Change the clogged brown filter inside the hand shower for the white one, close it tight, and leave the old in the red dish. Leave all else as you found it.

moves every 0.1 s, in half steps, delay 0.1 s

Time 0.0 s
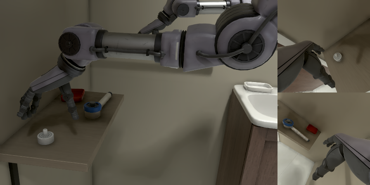C520 R514555524500600500401500515096t515488623i526605624m505606625r484606622l460602603e619500510 L450571408500600500599500486096t515512623i526395624m505394625r484394622l460398603e546512366

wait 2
Lr501511501l500502501
Lr504542494l505524507
Lr505563467l511553495
Lr503549448l512560467
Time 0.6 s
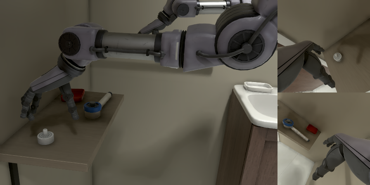C520 R514555524500600500401500514096t515488623i526605624m505606625r484606622l460602603e619500510 L450571408500600500599500486096t515512623i526395624m505394625r487425620l464414609e546512366

Lr501521458l507537454
Lr500503480l501509467
Lr500501493l499498485
Lr500500495l500499494
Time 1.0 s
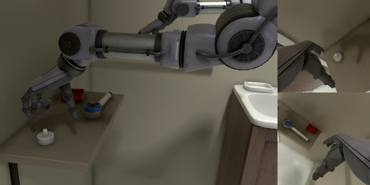C520 R514555524500600500401500514096t515488623i526605624m505606625r484606622l460602603e619500510 L450571408500600500599500486096t515512623i526395624m505394625r489460570l473463564e546512366

hold
Rr501490501l500498501
Rr504458494l505476507 Ll500500499
Rr505437467l511447495
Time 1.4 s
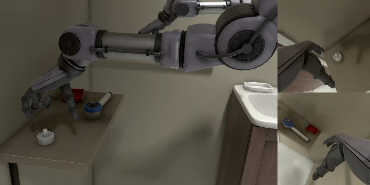C520 R514555524500600500401500514096t515488623i526605624m505606625r485599623l461600604e619500510 L450571408500600500599500486096t515512623i526395624m505394625r489460566l473463560e546512366

Rr503450447l512440467
Rr501479458l507463454
Rr500497480l501491467
Rr500499493l499502485
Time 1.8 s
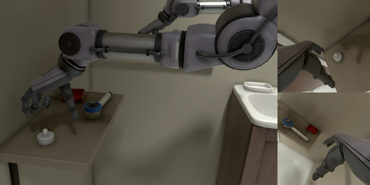C520 R514555524500600500401500514096t515488623i526605624m505606625r489540572l474536569e619500510 L450571408500600500599500486096t515512623i526395624m505394625r489460566l473462559e546512366

Rr500500495l500501494 L500500500
R494500489
R486500471
R471500446l500500499
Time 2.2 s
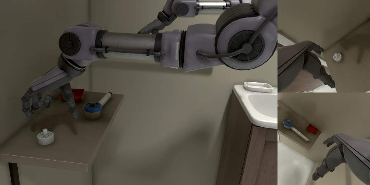C520 R513555523500600500401500514096t515488623i526605624m505606625r489540566l473538560e618500509 L450571408500600500599500486096t515512623i526395624m505394625r489460566l473462559e546512366

R459500422
R452500409
R449500403
R449500405
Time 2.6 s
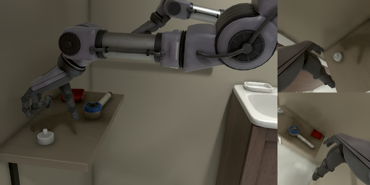C520 R505555506500600500401500515096t515488623i526605624m505606625r489540566l473538560e610514492 L450571408500600500599500486096t515512623i526395624m505394625r489460566l473462559e546512366

R450500408
R460500425
R472500444
R484500468
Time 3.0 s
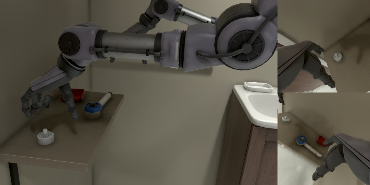C520 R495555488500600500401500515096t515488623i526605624m505606625r489540566l473538559e596523466 L450571408500600500599500486096t515512623i526395624m505394625r489460566l473462559e546512366

R492500486
hold
hold
hold
B501499496
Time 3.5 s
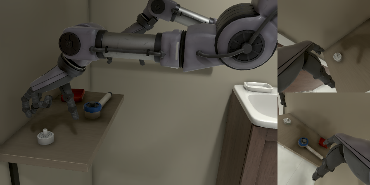C520 R493555486500600500401500515096t515488623i526605624m505606625r489540566l473538559e593524460 L450571408500600500599500486096t515512623i526395624m505394625r489460566l473462559e546512366

B503497485
B506494471
B509491456
B511488444
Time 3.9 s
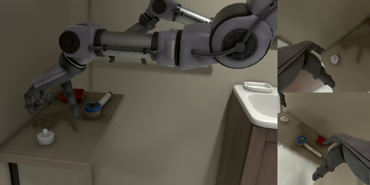C520 R496555491500600500402500519096t515488623i526605624m505606625r489540566l473538559e595524462 L450571415500600500598500482096t515512623i526395624m505394625r489460566l473462559e544512370

B512486435
B513484429
B514483425
B514483425
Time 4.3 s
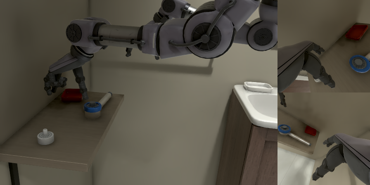C520 R512555515500600500407500536096t515488623i526605624m505606625r489540566l473538559e603524469 L452571449500600500594500465096t515512623i526395624m505394625r489460566l473462559e536512387

B513485430
B512486436
B510489447
B508491459
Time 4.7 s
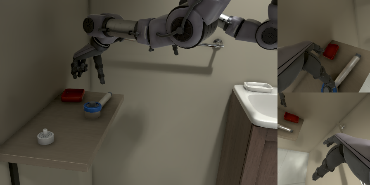C520 R535555540500600500416500555096t515488623i526605624m505606625r489540566l473538559e614524475 L463571488500600500584500446096t515512623i526395624m505394625r489460566l473462559e532512409

B506494471
B503497487
hold
hold
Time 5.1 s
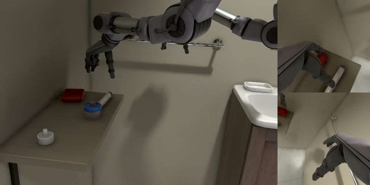C520 R546555548500600500422500562096t515488623i526605624m505606625r489540566l473538559e619524476 L469571503500600500579500438096t515512623i526395624m505394625r489460566l473462559e531512418

hold
hold
hold
hold
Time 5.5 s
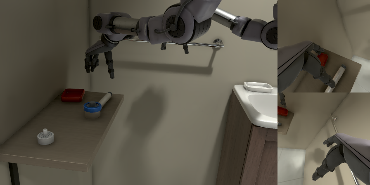C520 R545555548500600500422500562096t515488623i526605624m505606625r489540566l473538559e619524476 L469571502500600500579500439096t515512623i526395624m505394625r489460566l473462559e531512418

hold
L494500498501498503500
L484498496503496510500
L473496492504494517500
L464492488508492524500
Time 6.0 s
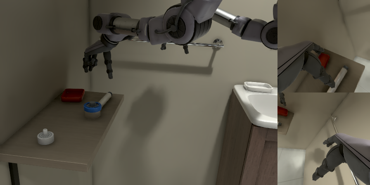C520 R545555548500600500422500562096t515488623i526605624m505606625r489540566l473538559e619524476 L467571502495600501580505440096t515512623i526395624m505394625r489460566l473462559e531512417

L454486485511490532500
L450478481515490538500
L448468478518494543500
L451460477520498548500
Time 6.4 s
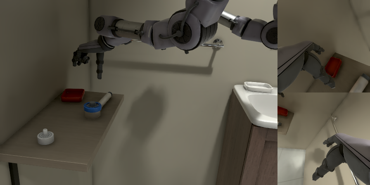C520 R545555548500600500422500562096t515488623i526605624m505606625r489540566l473538559e619524476 L456567499471595510580529447096t515512623i526395624m505394625r489460566l473462559e534515414

L457450477522502554500
L471440480523510556500
L491434484521520557500
L515434489520530555500
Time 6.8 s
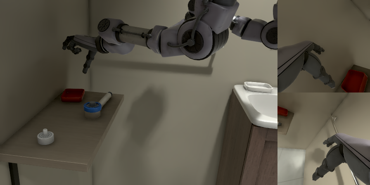C520 R545555548500600500422500562096t515488623i526605624m505606625r489540566l473538559e619524476 L447555495439575526559565452096t515512623i526395624m505394625r489460566l473462559e539519407

L540442492515540551500e536516456
L561454491508550546500e537516454
L584472487500558539500
L603494484491564529500
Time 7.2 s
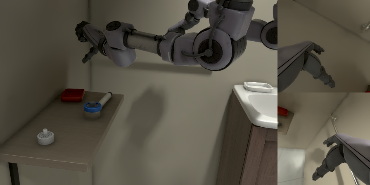C520 R545555548500600500422500562096t515488623i526605624m505606625r489540566l473538559e619524476 L456543494430547553515583447096t515512623i526395624m505394625r489460566l473462559e547522398

L613518475480566518500
L616540461470566510500
L617560442460562504500
L609572422450556496500
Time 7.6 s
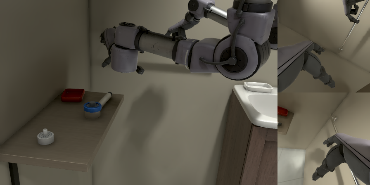C520 R545555548500600500422500562096t515488623i526605624m505606625r489540566l473538559e619524476 L481548488454550573477573436096t515512623i526395624m505394625r489460566l473462559e556524388

L598578407444548489500
L586576394441540486500
L575568383438532483500
L563556381438524483500
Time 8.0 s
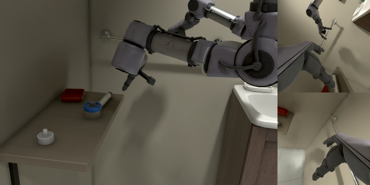C520 R545555548500600500422500562096t515488623i526605624m505606625r489540566l473538559e619524476 L502565467481580557458546422096t515512623i526395624m505394625r489460566l473462559e563524378

L552544381440516483500
L541532387446510485500
L532522401453506488500
L526514416459502491500
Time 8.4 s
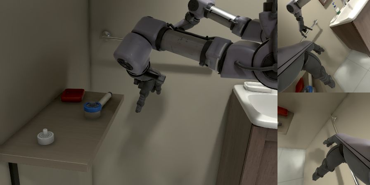C520 R545555548500600500422500562096t515488623i526605624m505606625r489540566l473538559e619524476 L513574441495598521452517414096t515512623i526395624m505394625r489460566l473462559e569523371

L518506436469500492500
L512502458478500496500
L506502474488500498500
hold
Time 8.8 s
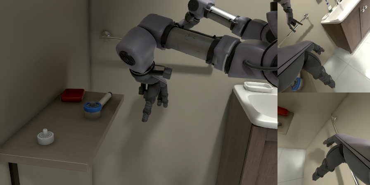C520 R545555548500600500422500562096t515488623i526605624m505606625r489540566l473538559e619524476 L517575427499600501453501412096t515512623i526395624m505394625r489460566l473462559e571522368

L501500498498500499500
hold
hold
hold
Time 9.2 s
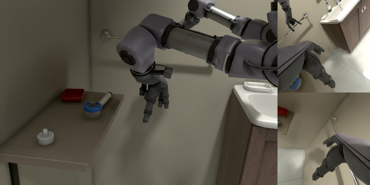C520 R545555548500600500422500562096t515488623i526605624m505606625r489540566l473538559e619524476 L517575427500600500453500412096t515512623i526395624m505394625r489460566l473462559e572522368

hold
R500498500e499510502 Le500510500
Re498518506 L500498500e501520503
Re495526507 Le501526503
Re495528509 Le501530503
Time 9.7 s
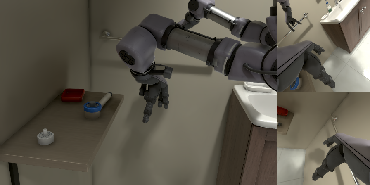C520 R545555548500600500422500562096t515488623i526605624m505606625r489540566l473538559e619526477 L517575427500600500453500412096t515512623i526395624m505394625r489460566l473462559e572524368

Re494534510 Le500536504
Re491536512 Le500540504
Re491538512 Le498542506
Re491540513 Le497544507
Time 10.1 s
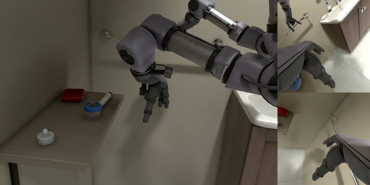C520 R545555548500600500422500562096t515488623i526605624m505606625r489540566l473538559e618533478 L517575427500600500453500412096t515512623i526395624m505394625r489460566l473462559e572531369

Re488540515 Le497544507
Re488538515 Le495542509
Re488534515 Le495540509
Re489532513 Le493538508
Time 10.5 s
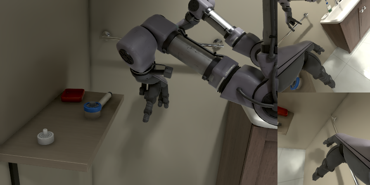C520 R545555548500600500422500562096t515488623i526605624m505606625r489540566l473538559e615541481 L517575427500600500453500412096t515512623i526395624m505394625r489460566l473462559e572540370

Re489526513 L499502502e493532506
R500502500e492520510 Le495526507
Re495514507
hold
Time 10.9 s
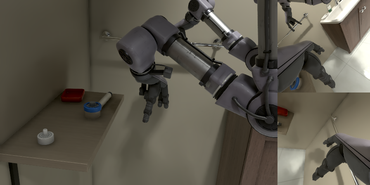C520 R546555548500600500422500562096t515488623i526605624m505606625r489540566l473538559e613547484 L517575427500600500453500412096t515512623i526395624m505394625r489460566l473462559e571547372

hold
hold
hold
R484508492495496502500t500502501i500498501m500498500 L483502511500504500500t500498501i500502501m500502500
R467514481490492505500t500506501i499495501m500494500 L465502525500508500500t500495501i499505501m500506500
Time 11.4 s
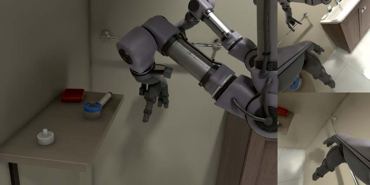C520 R545555548500600500422500562096t515488623i526605624m505606625r489540566l473538559e613548484 L517575427500600500453500412096t515512623i526395624m505394625r489460566l473462559e571548372

R443522470484488509500t500508501i499491501m500491500 L439502543500512500500t500492501i499509501m500509500
R428528459479486511500t500510501i499490500m500490500 L425504557500514500500t500493501i499510500m500510500
R419532454476484512500t500510500i499490500m500489500 L415506564500516500500t500494500i500504500m500505500
R417534453474482511500t500511500i499491500m500489500 L414504563500518500500t500495500i500504500m500505500
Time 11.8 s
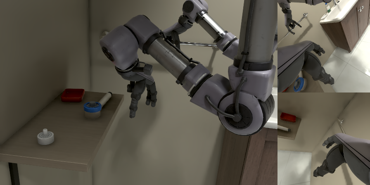C520 R535559541495599489417502555085t515497624i525595626m505597625r489540566l473538559e606547481 L506576435500600500446500416086t515504624i525405626m505403625r489460566l473462559e556550380

R416536451474482511500t500511500i499490500m500489500 L411504564502518501500t500496500m500504500
R414534450475482514500t500511500i499490500m500490500 L411504564502518501500t500496500i500502500m500502500
R414536450473482513500t500504500i500499500m500498500 L414506563500520500500t500486501i500506501m500507500r500500498l500500498
R415536452474482511500t501515499i500494500m500493499r500501498l500500498 L419508561499524502500t500498500i500500499m500501500r500500499l500501500
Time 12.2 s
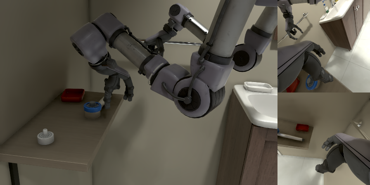C520 R516566530489595469410504543058t515510625i524583626m505583625r489540566l473538559e595545479 L487577449501600500435500424076t515499624i525408626m505408625r489460566l473462559e535547394

R417534453476482512500t499500500i500498500m500497500r500501500l500500501 L429510552501530503500t500502500i500499500r500500501l500500501
R418536451475484514500t500499500i500500499m500499500l500500501 L443512542502534501500r500500501l500500501
R416538451476484512500t499497500i500499499m500500501r500500501l500500501 L455512532500532500500
R415542452479486511500i500498500m500499500 L467508526499528502500
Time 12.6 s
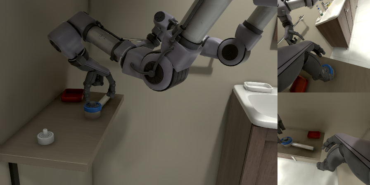C520 R498574519487586451405503530049t515515624i523580625m505579625r489541566l473538560e585541480 L472579460501600500420500440073t515496625i525408626m505409625r489460566l473463560e517537408

R420544456486490508500t500501500 L482504514499516502500
R432548459492496503500 L494502504
R451540466
R467528479
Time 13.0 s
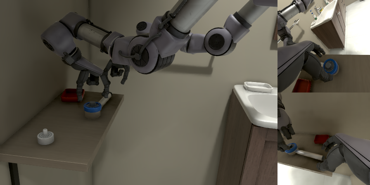C520 R481582509487579440402501522048t515515624i523578625m505578625r489540566l473538560e573533483 L467580464500600499413500451073t515497625i525408626m505409625r489460566l473463560e511531414

R482516491 L502502501
hold
R500502500
hold
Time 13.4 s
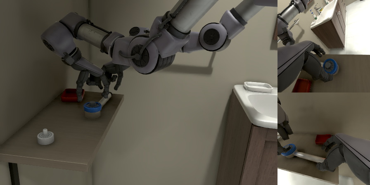C520 R476586506487579440403500522048t515515624i523578625m505578625r489540566l473538560e569531484 L467581464500600499413500451073t515497625i525408626m505409625r489460566l473463560e511531414

hold
hold
hold
R500514500 L498506499502512501500
R500528500t500501500i500498500m500498500 L498514499502526501500m500501500
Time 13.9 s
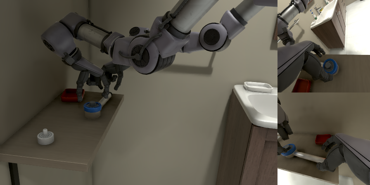C520 R476586506486579440403500523048t515515624i523578625m505578625r489540566l473538560e569531483 L467581464500600499413500451073t515497625i525408626m505409625r489460566l473463560e511531414

R500532500i500499500m500499500 L498518499500530500500t500501500i500499500
R500530500t501509499i500495499m500496499r500500499l500500499 L500520500500530500500t500493500i500502500m500504500r500500499l500500499
R500528500t500501500i500499500m500499500r500499500l500500499 L500522500500532500500t500500499i500499500m500501500r500499500l500499500
R500522500t500502500i500497500m500496500l500500501 L500520500500532500500t500499500i500503500r500499500l500500501
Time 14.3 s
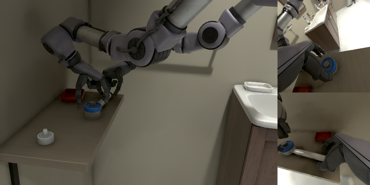C520 R476593506486579440403500522043t515518624i523576625m505576625r489540566l473538560e568529485 L467584464500600500405500469072t515496625i525408626m505411625r489460566l473463559e509527418

R500512500t499503500i500496500m500496500l500500501 L500520500500532500500t500502500r500500501l500500501
R503508499500500500500m500497501 L500518500500526500500t500498500i500499499m500502500
Rt500504500i500496500m500497501 L502514501500514500500t500494500i500501500m500506500
Rt500503500i500496500m500497501 Lt500491500i500504500m500509500
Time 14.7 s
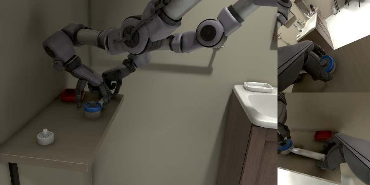C520 R475595506486579440403499523035t515522624i523571625m505572624r489540566l473538560e567528487 L466589464500600500400500491069t515495625i524410626m505411625r489460566l473462560e505521424

Rt500503500i500496500m500496500 Lt500489500i499509500m500510500
Rt500504500i500496500m500496500 L501500498500498500500t500496500i499510500m500501500
Ri500496500m500495500 Lt500501500i500502500m500501500
Rt500504500i500496500 Lt501488499i500502500m500507499r500500498l500500498
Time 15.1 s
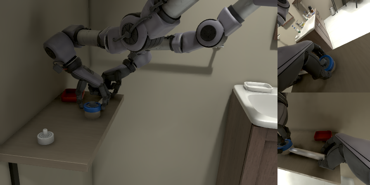C520 R475595506485579440403499523028t515526624i522567625m505571625r489540566l473538560e567528487 L466589464500600501400500492056t515488625i524417626m505418626r489460567l473462560e505520424

Rt500504500i500496500 Lt502473495i499508499m500514496r500500497
Rt500504500i500496500m500495500 Lt503464491i499515498m500518495r500500497l500500497
Rt500499500i500496500 Lm500519495r500500497
Ri500501500m500495500 Lt503464490i499518497m500522494r500500497l500500498
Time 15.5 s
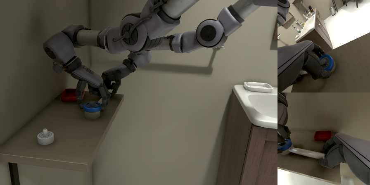C520 R475595506485579440403499523022t515529624i522563625m505569625r489540566l473538560e567528487 L466589464500600501400500492053t515486624i524418625m505418625r489460564l473462558e505520424

R508508497m500495500 Lr500500497l500500498
Rm500495500 Lr500500497l500500498
Rm500495500 Lt503465491i499516498m500521495r500499497l500500498
Rm500495500 Lt503467491i499515498m500520495r500499497l500499498
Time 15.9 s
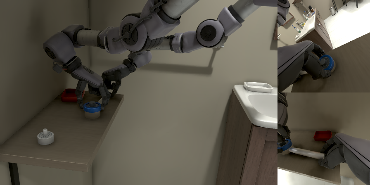C520 R475595506485579440403499523022t515528624i522564625m505565625r489540566l473538560e567528487 L466589464500600501400500492052t515486624i524418625m505419625r489460560l473462555e505520424

Rm500495500 Lt503469492i499514498m500519495l500499498
Rt500504499i500498499m500498499 Lt503471494i499513499m500518496r500499498l500499498
Rt502517495i499491497m500492496r500501498l500500498 L504500500t502472494i499512499m500517496l500499498
Rt503529489i499486495m500487493r500500497 Lt502473494r500499499
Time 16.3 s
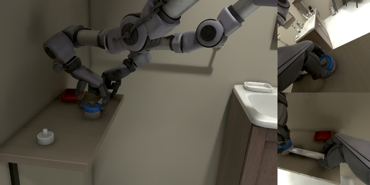C520 R475595506485579440403499523019t515529624i522562625m505563625r489540566l473538560e567528487 L466589464500600501400500492052t515486624i524418625m505419625r488458557l473461552e505520424

Rt504532486i499484494m500483492r500500497l500500497 Lr500499499l500499499
Rm500484493r500500497 L503500499
Rt504530487r500500497l500500498 Lt502470494i499513499m500518496
Rr500500497l500500498 Lt503469493i499514498
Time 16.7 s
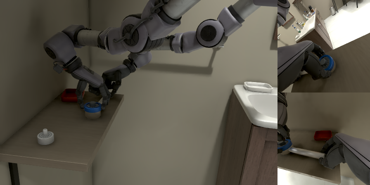C520 R476595506485579440403499523015t515532623i522561624m505563624r489540562l473538557e568528487 L467589464500600501400500492053t515486624i524418625m505419625r488457555l472460551e506521424

Rr500500497l500500498 L501500498500496500500
L501500498500488500500
Rt503530487r500501497l500501498 L503500499500466500500
L502502501500434500500
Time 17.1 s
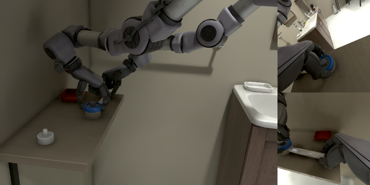C520 R476595506485579440403499523015t515532623i522561624m505563624r489540559l473538555e568528487 L467589464500600501401500485052t515486624i524418625m505419626r488457555l472460551e506522423

L503502499500412500500
Ri499484494r500501499l500501498 L502500501500402500500
L502500501500402500500t502470494i499513499
L502500501501402498500
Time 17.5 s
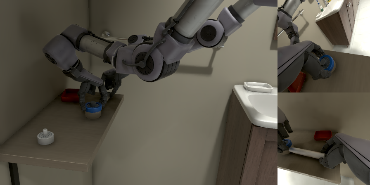C520 R476595506485579440403499523015t515532623i522561624m505563624r488541556l473539552e567528487 L467589464500600500430500429052t515486624i524419625m505419626r488457555l472460551e514534410

Rr500501499l500501499 L502500501501402498500
L502502501500402500500
L504502501500402500500
L504500501500402500500
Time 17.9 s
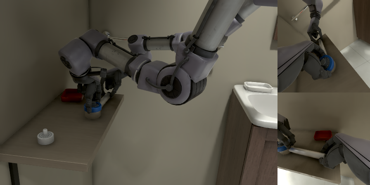C520 R476595506486579440403499523015t515532623i522561624m505563624r488543555l472540551e567528487 L467589464501600500494500400052t515487625i524419626m505420626r488457555l472460551e529544400

L501500503500424500500t503468493
L501500503499462502500
Lt502484498i500506499m500508498
L502502501499502502500t501500500i500499500m500501500
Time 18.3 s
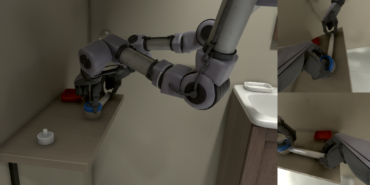C520 R476595506486579440403499523015t515532623i522561624m505562624r488543555l472540551e567528487 L467589464500600501537500407053t514487625i524419626m505420626r488457555l472460551e543547401

L502502501500504500500t500501500m500499500
Li500499500
L502502501500524500500t499500500i500499500m500499500
L503502499500564500500i500499500m500499500
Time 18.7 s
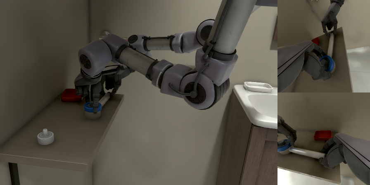C520 R476595506485579440403499523015t515532623i522561624m505563624r488543555l472540551e568528487 L467589464500600501534500406057t514490625i524418625m505418626r488457555l472460551e543547401

L499500497500594500500t500504500i500495500m500495500r500500501
L497498497500606500500t500507500i501492500m500492500r500502505l500501504
L499500497500608500500t501506500i501494500m500494500r500503506l501502505
L499500497500608500500t501502500i500498500m500498500r500502507l501502506
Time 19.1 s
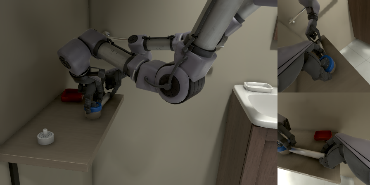C520 R476595506485579440403499523015t515532623i522561624m505562624r488543555l472540551e568528487 L467589464499600500468500405068t514495625i524411626m505412626r488459559l473461553e528544400

L501500498501608498500t501499500i500501500r500501505l500501504
L500498500501608498500r500500504l500500503
L500498500498606499500t500499500l500500502
L501498498497608501500
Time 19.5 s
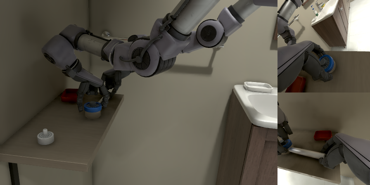C520 R476595506485579440403499523015t515532623i522561624m505562624r488543555l472540551e568528487 L467589464500600501411500454069t515495625i524411626m505411626r489460565l473462559e512532412

L501498498498586499500
L503498499498544499500
hold
Ri499484494m500485494
